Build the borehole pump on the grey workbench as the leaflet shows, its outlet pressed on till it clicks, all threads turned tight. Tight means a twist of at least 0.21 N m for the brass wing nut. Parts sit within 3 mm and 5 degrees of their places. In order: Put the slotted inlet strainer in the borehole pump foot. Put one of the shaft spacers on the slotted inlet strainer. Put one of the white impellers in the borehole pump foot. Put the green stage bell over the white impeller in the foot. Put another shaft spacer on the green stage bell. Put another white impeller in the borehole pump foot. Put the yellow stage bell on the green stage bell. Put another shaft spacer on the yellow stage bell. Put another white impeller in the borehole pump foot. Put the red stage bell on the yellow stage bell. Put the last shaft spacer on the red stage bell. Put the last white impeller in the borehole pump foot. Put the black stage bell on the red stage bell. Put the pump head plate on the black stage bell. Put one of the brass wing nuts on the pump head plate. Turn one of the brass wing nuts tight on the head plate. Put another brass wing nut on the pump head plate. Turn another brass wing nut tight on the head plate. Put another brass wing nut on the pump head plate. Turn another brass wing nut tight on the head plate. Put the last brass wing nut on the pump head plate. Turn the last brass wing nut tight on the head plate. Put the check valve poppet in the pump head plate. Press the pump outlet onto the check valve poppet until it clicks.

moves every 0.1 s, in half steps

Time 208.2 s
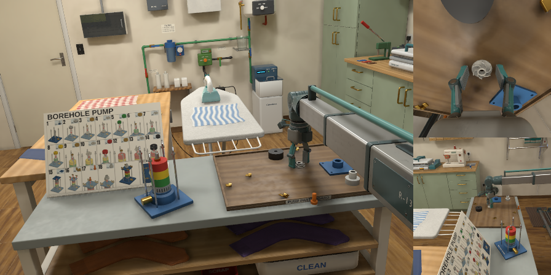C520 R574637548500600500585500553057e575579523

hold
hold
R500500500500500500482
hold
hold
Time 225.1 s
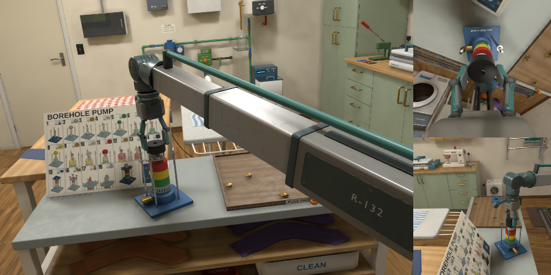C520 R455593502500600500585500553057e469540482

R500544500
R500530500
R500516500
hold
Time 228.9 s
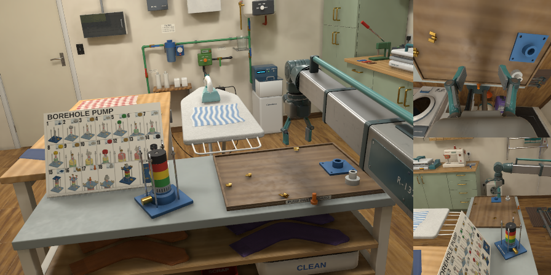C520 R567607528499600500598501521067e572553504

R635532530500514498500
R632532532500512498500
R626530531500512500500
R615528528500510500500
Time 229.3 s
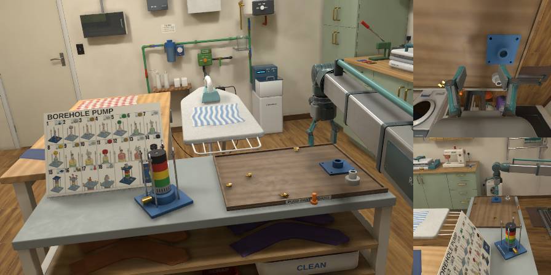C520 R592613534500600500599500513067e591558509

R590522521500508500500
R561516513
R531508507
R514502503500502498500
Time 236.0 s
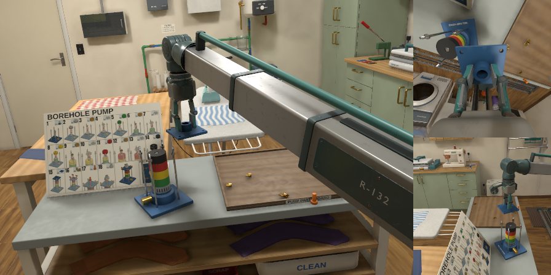C520 R476580507500600500588500548035e491529486

R373496471500488500500
R385498474500490502500
R413498477500492502500
R438498485
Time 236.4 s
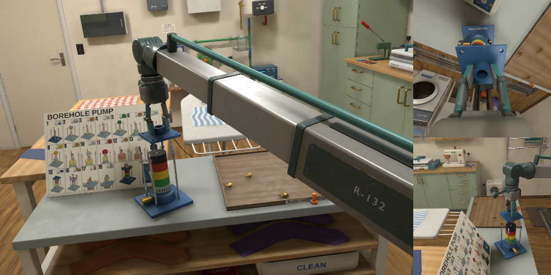C520 R457580503500600500585500553035e473528483

R467498491
hold
hold
hold
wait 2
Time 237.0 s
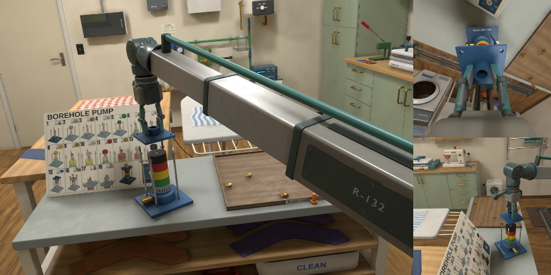C520 R454580502499600500585501553035e469528482

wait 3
R502512500
R502524500
R502534500
R500534500
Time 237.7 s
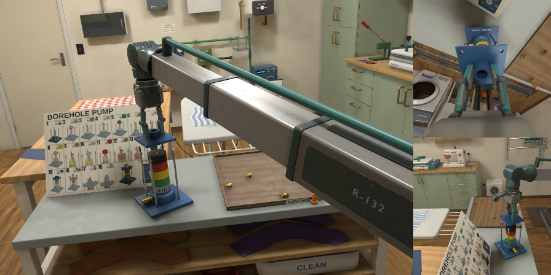C520 R455583502500600500585501553035e469531482

R500524500
hold
R500504500
hold
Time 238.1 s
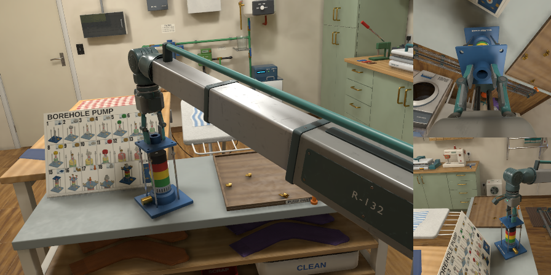C520 R455587502499600500585501553035e469534482

hold
R500500500
R500504500
R500508498
R500510498
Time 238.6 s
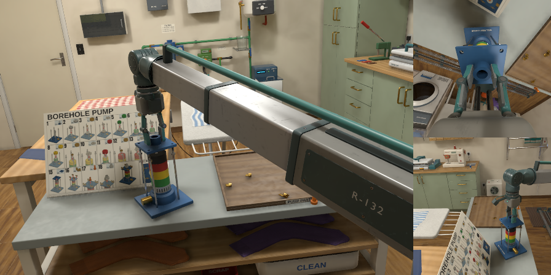C520 R455588502500600500585501553035e469535482

R500512500
R500512500
R500512500
R500512500
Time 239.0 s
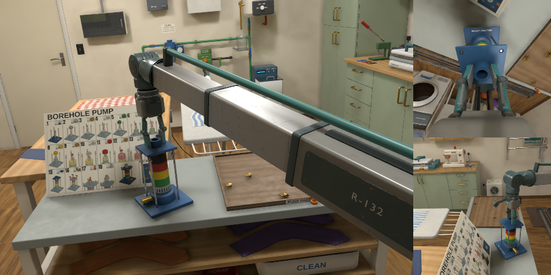C520 R455590502500600500585501553035e469537482

R500512500
R500512500
R500512500
R500510500
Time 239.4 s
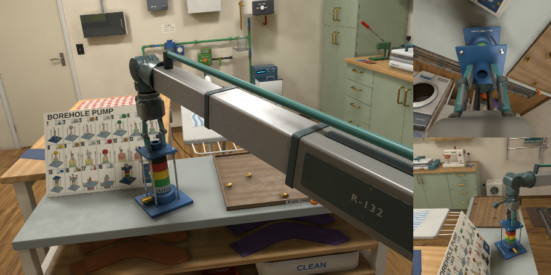C520 R455592502499600500585501553035e469539482

hold
R500504500
hold
hold
R500500498500498500514
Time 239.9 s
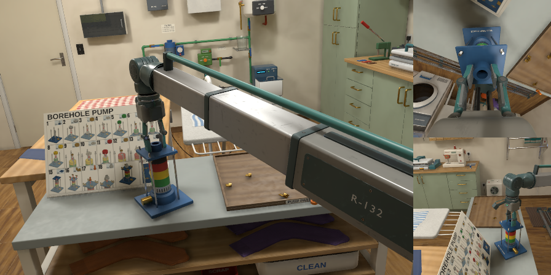C520 R454593502500600500585500553035e469540482

hold
hold
hold
hold
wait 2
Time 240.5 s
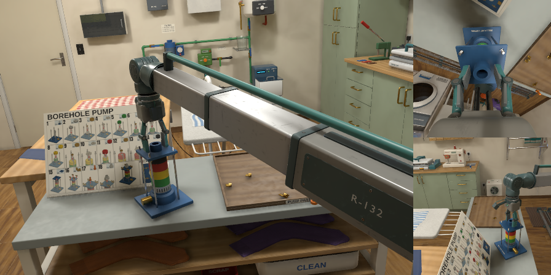C520 R455593502500600500584500554050e469540482

hold
R500488500
R504472503
R519450508500496500500
R539438517500490500500
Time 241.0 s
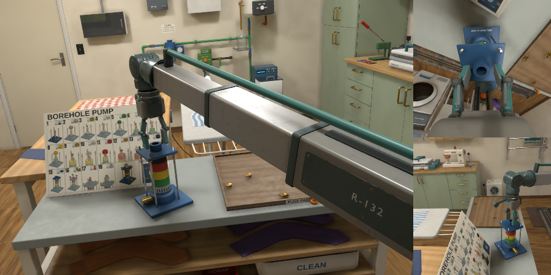C520 R455590502500600500584500554050e470536483

R573450532500482500500
R601472544500474500500
R622504552500468500500
R627524555500464500500
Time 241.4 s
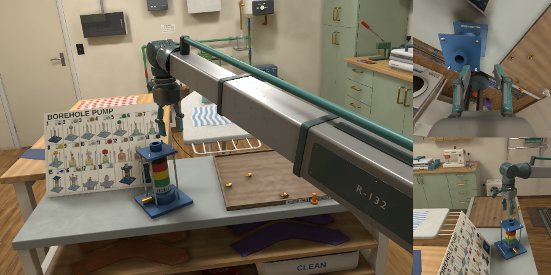C520 R470583509499600500576501565050e483531488

R626544553500464500500
R620560552500464498500
R614574549500464498500
R609580545500464498500
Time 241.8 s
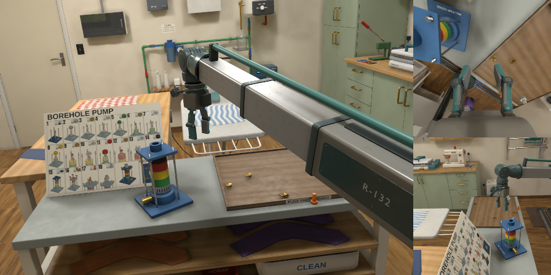C520 R490592517500600500561500579050e501539495

R607584545500464500500
R607586545500464500500
R607586547502466500500
R605586545502466500500
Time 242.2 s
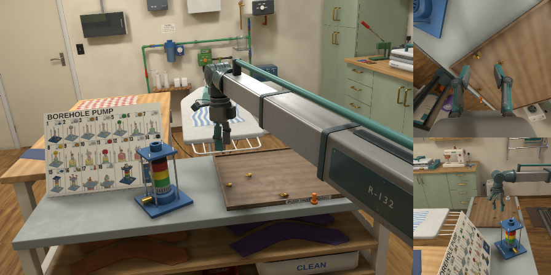C520 R508606525500600499543501590050e517552502

R600580541502468498500
R590572537500470498500
R570556529500478498500
R547538520500484500500
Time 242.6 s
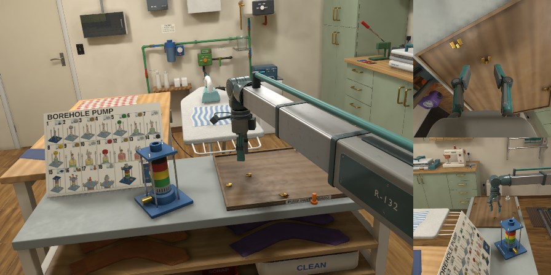C520 R522618531500600500529500596050e530563507

R526520512
hold
hold
hold
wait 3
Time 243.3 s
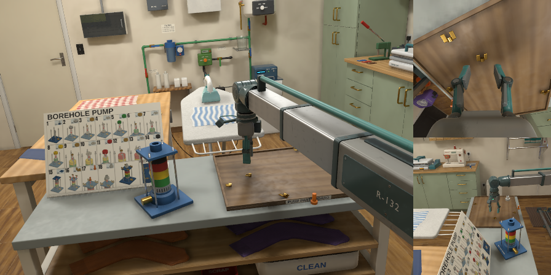C520 R527621533500600500524500597050e533565509

R500512500500500500497
R500526500
R500548500500502500500
R500562500500504500500
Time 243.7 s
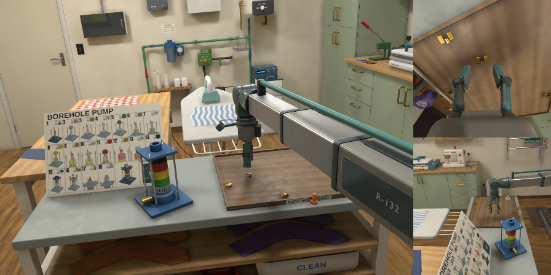C520 R527626533500600500524500597047e533568509

R500562500
R500556500
R500544500500502500500
R500536500
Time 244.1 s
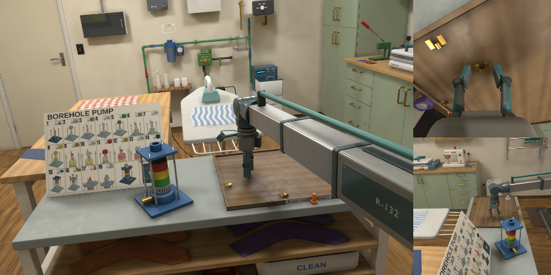C520 R527634533500600500526500597047e533577509

R500524500
hold
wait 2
R500500500500500500479
hold
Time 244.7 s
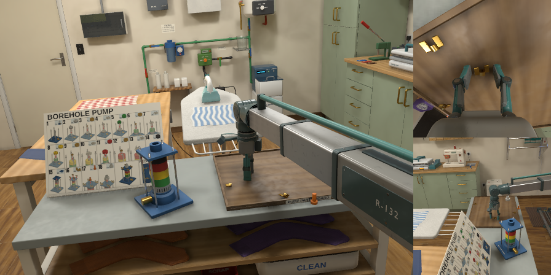C520 R527637533500600500526500597047e533579509

hold
hold
hold
hold
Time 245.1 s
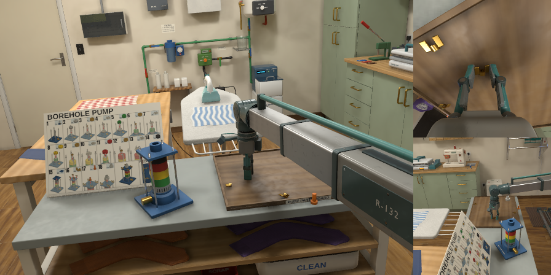C520 R527637533500600500526500597031e533579509

hold
R500500500500500500492
hold
hold
hold
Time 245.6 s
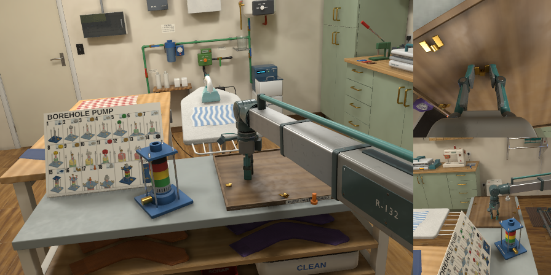C520 R527637533500600500526500597030e533579509

hold
hold
R500488500
R500472500
R498440500
